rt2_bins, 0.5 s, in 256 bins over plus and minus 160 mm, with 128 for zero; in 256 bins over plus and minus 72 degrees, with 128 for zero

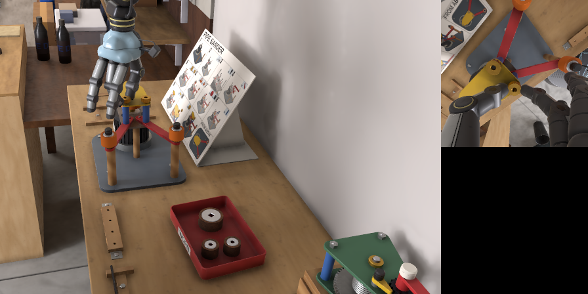R 622 -50 1045, 0 0 -100, -99 -10 0, 19, tips 0 -23 175, 30 97 176, 0 20 177, -30 95 176. Camera -220 -833 1572, 75 43 -51, 53 -84 7

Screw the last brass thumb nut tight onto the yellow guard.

0 128 128 128 128 128 77 247 128 128 128 128 128 128 128 128 128 128 128 128
